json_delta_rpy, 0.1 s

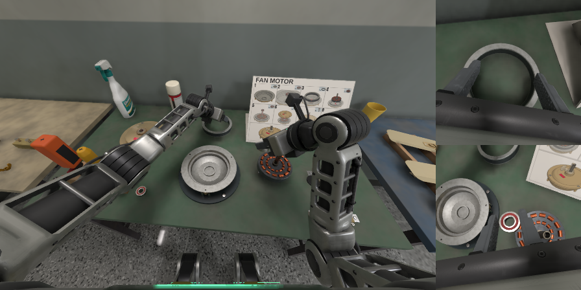R 417 -145 166, 55 30 -78, 48 -87 1, 33. L 676 2 67, 61 -34 -72, -49 -87 0, 86. Base. Head 0 49. Camera 118 0 497, 66 0 -75, 0 -100 0

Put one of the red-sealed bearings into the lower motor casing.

{"right": {"position": {"x": 1.5, "y": 23.0, "z": -4.7}, "rotation": {"roll": 0.1, "pitch": 0.1, "yaw": 2.0}, "grip": 0.00}}
